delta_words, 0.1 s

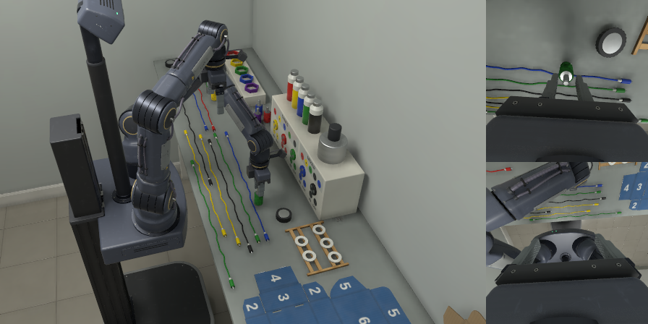R -86 830 1281, 0 100 0, 29 0 -96, 110. L 60 1223 1286, 0 100 0, 28 0 -96, 34. Base. Camera 1301, 0 65 76, 100 0 0

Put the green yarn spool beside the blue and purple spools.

R right 0 L down 3 tipaway 0 close 34 B500500500
